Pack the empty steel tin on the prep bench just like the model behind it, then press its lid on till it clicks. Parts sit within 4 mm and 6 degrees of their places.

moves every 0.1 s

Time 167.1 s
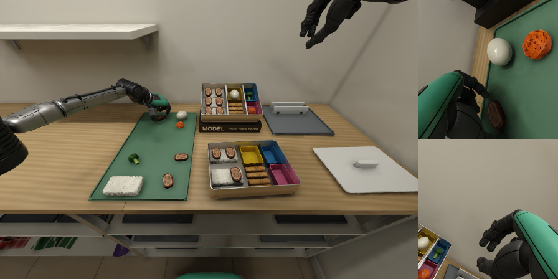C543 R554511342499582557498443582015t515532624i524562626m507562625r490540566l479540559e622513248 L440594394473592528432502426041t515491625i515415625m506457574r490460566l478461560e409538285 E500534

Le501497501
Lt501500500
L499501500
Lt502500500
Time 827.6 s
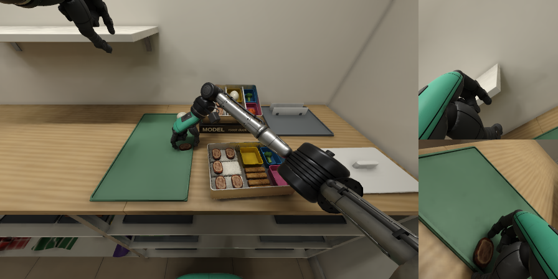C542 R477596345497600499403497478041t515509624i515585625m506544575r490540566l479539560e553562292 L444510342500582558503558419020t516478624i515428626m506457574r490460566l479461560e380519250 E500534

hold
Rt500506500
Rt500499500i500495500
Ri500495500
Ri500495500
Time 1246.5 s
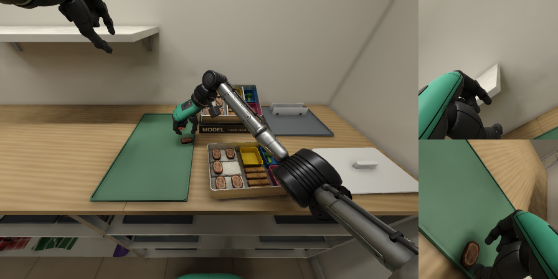C542 R477586354495598519402499482020t515522625i515570625m507544575r490540566l479539559e550565290 L444510343500582558503558419020t516478624i515428626m506457574r490460566l479461560e380519250 E500534

Rt500504500i500495500
Rt500505500i500495500
R500499500t500505500i500495500
R500495500t500505500i500495500
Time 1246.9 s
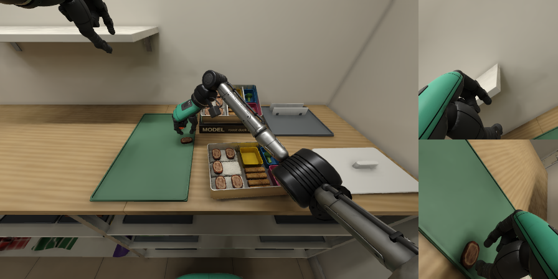C542 R477586354495598519402499482011t515528625i515564626m507544575r490540566l479539559e550565290 L444510343500582558503558419020t516478624i515428626m506457574r490460566l479461560e380519250 E500534

R500491499t500505500i500495500
R500486499t500505500i501494500
R500484500t500498500i500503500
R498488501t500491500i500510500
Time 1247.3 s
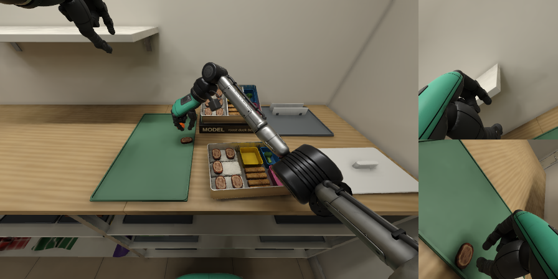C542 R477581354495598519402499482007t515530625i516561626m507544575r490540566l479539559e550563291 L444510343500582558503558419020t516478624i515428626m506457574r490460566l479461560e380519250 E500534

R496494501t500485500i499517500
Rt500483500i500518500
R499500500t500485500i500516500
hold
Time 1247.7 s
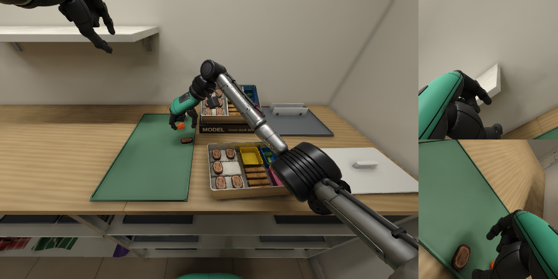C542 R476580354495598519402499482037t515512625i515583626m507544575r490540566l479539559e549562292 L444510343500582558503558419020t516478624i515428626m506457574r490460566l479461560e380519250 E500534

hold
hold
hold
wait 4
R502506500
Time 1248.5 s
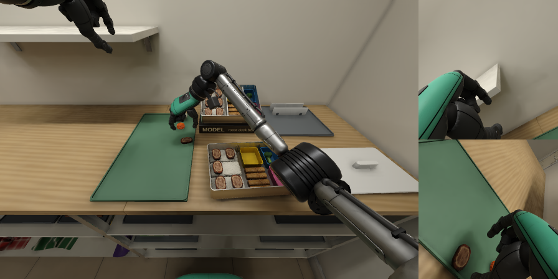C542 R476580354495598519402499482041t515509625i515585626m507544575r490540566l479539559e549562292 L444510343500582558503558419020t516478624i515428626m506457574r490460566l479461560e380519250 E500534

R504513500500499501500
R504520500
R502522500
R500524499
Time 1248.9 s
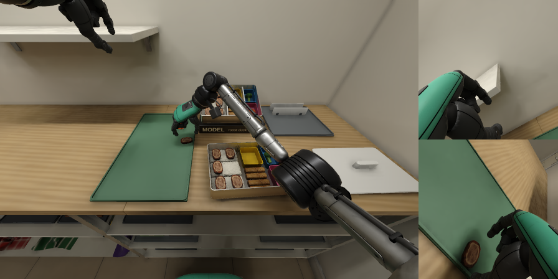C542 R477588354494598519402498481041t515509625i515585626m507544575r490540566l479539559e550566290 L444510343500582558503558419020t516478624i515428626m506457574r490460566l479461560e380519250 E500534

R500523500
R500519500
R500513500
R500507499
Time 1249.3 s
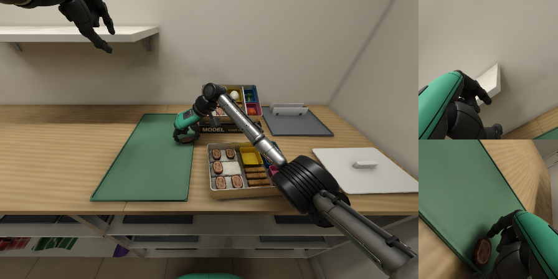C542 R477595354494598519402498482041t515509625i515585626m507544575r490540566l479539559e550569289 L444510343500582558503558419020t516478624i515428626m506457574r490460566l479461560e380519250 E500534

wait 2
R500500500
Rt500502500i500498500
Rt500505500i500496500
hold
Ri500496500
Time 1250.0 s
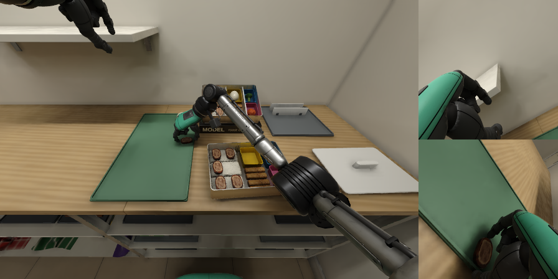C542 R477596354494598519402498482037t515512625i515584626m507544575r490540566l479539559e551569288 L444510343500582558503558419020t516478624i515428626m506457574r490460566l479461560e380519250 E500534

Rt500503500i500496500
Ri500496500
Rt500503500i500495500
Rt500498500
Ri500495500
Ri500495500
Ri501494500
Rt500502500i501498500m500500499r500500499
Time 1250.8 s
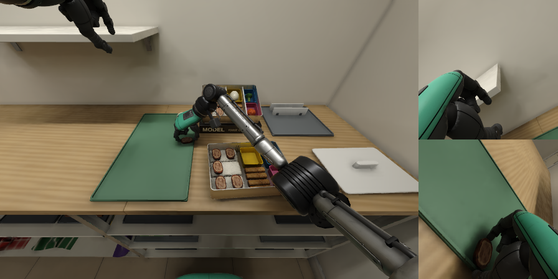C542 R477596354494598519402498482034t515512625i515579626m507544575r490540566l479539559e551569289 L444510343500582558503558419020t516478624i515428626m506457574r490460566l479461560e380519250 E500534

Rm500500498l500500499
Rt500503499i500498499m500500497r500500498
hold
Rl501500499
Ri501497500r500500499
hold
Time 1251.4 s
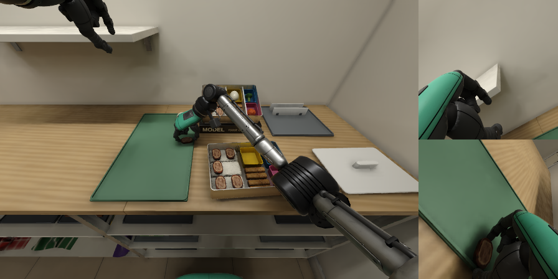C542 R477596354494598519402498482032t515514624i515579625m507544572r490540564l479539558e551569288 L444510343500582558503558419020t516478624i515428626m506457574r490460566l479461560e380519250 E500534

hold
R500494500
R500487500
R500478500
R500473500500501499500t500501500i500498500
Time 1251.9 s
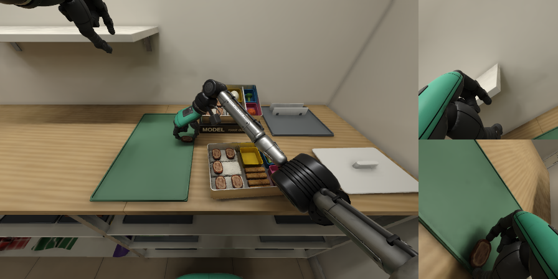C542 R477591354494598519402498482030t515515624i515577625m507544572r490540564l479539558e550567289 L444510343500582558503558419020t516478624i515428626m506457574r490460566l479461560e380519250 E500534

R500475500t500502500i500498500
R500487499
Rt500503500i500498500m500500503r500500503l500500502
Rt500504500i500496500
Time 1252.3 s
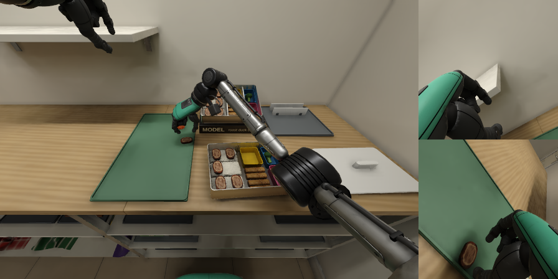C542 R477585354495598519402499482027t515517624i515575625m507544572r490540564l479539558e550565291 L444510343500582558503558419020t516478624i515428626m506457574r490460566l479461560e380519250 E500534

Rr500500502
Rt500504500i500496500
Ri500496500
Rt500503500i500496500
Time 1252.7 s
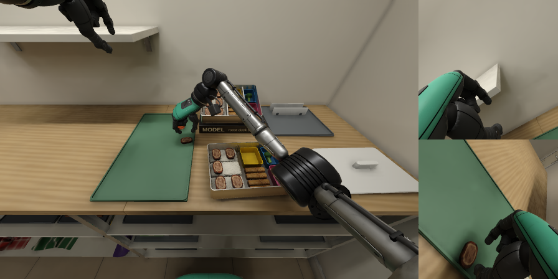C542 R477585354495598519402499482021t515521624i516570625m507544574r490540566l479539559e550565291 L444510343500582558503558419020t516478624i515428626m506457574r490460566l479461560e380519250 E500534

R500499500t500503500i500496500
R500498500t500503500i500496500
R500495500t500503500i500496500
R500491499t500503500i500496500
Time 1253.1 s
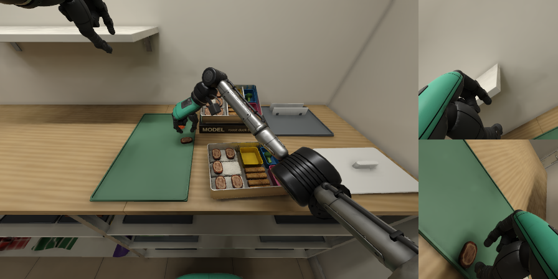C542 R477584354495598519402499482015t516524624i516565625m507544575r490540566l479539559e550564291 L444510343500582558503558419020t516478624i515428626m506457574r490460566l479461560e380519250 E500534

R500487499t500503500i500496500
R499487500t499496500i499508500
R497492501t499490500i499515500
R496498501t499485500i499520500e500495502
